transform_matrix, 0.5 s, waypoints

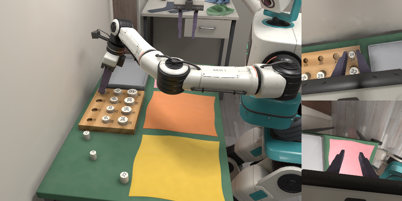R 414 -236 998, -1 9 -100, -98 -18 0, 50. L 661 155 898, 34 6 -94, 17 -98 0, 31. Base. Camera 200 1015 1468, 25 -80 -55, -95 -30 0
right matrix: 0.177 -0.984 -0.012 0.414 -0.980 -0.177 0.088 -0.236 -0.089 -0.004 -0.996 0.998; gripper: 0.050
left matrix: 0.925 0.175 0.337 0.661 0.164 -0.985 0.062 0.155 0.342 -0.002 -0.940 0.898; gripper: 0.031
base: 0.000 0.000 0.000

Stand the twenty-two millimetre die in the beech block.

left matrix: 0.925 0.175 0.337 0.648 0.164 -0.985 0.062 0.175 0.343 -0.002 -0.939 0.920
